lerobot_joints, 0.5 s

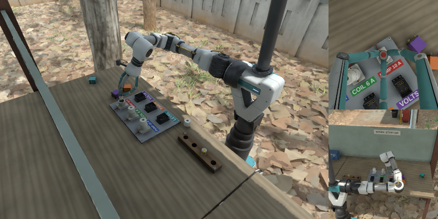R joints 114 87 -81 112 -105 94 -6, 536 -483 107, 40 -25 -88, -84 -50 -23, 16, tips 0 -15 199, 14 8 199, -10 7 198. Torso joints 206. Base. Camera 897 378 775, -46 -60 -65, -80 60 1
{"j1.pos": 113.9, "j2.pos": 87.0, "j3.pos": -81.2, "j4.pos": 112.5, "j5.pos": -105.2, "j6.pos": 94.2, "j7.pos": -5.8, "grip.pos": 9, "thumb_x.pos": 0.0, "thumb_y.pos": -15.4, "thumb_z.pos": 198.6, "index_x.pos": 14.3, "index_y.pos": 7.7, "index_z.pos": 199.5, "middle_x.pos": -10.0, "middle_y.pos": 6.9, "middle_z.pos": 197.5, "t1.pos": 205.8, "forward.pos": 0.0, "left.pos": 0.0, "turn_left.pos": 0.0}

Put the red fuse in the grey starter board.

{"j1.pos": 111.4, "j2.pos": 87.2, "j3.pos": -82.5, "j4.pos": 112.0, "j5.pos": -105.4, "j6.pos": 91.7, "j7.pos": -5.5, "grip.pos": 1, "thumb_x.pos": 1.0, "thumb_y.pos": 3.7, "thumb_z.pos": 191.4, "index_x.pos": -10.6, "index_y.pos": -13.7, "index_z.pos": 186.0, "middle_x.pos": 4.1, "middle_y.pos": -3.0, "middle_z.pos": 191.5, "t1.pos": 205.8, "forward.pos": 0.1, "left.pos": -0.2, "turn_left.pos": 0.0}
